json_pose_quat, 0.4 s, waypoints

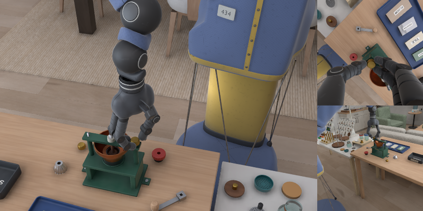R 725 -119 185, -1 0 -100, 84 -55 -1, 18, tips 0 -21 176, 15 20 178, -15 20 178. Camera 1332 227 925, -68 -31 -67, -41 91 0
{"arm": {"position": [0.725, -0.119, 0.185], "rotation": [0.003, -0.880, -0.476, 0.002], "gripper": 0.018, "thumb": [0.000, -0.021, 0.176], "index": [0.015, 0.020, 0.178], "middle": [-0.015, 0.020, 0.178]}}

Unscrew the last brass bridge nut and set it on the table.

{"arm": {"position": [0.727, -0.118, 0.185], "rotation": [0.002, -0.982, -0.189, 0.001], "gripper": 0.023, "thumb": [0.000, -0.024, 0.177], "index": [0.015, 0.023, 0.178], "middle": [-0.015, 0.022, 0.178]}}
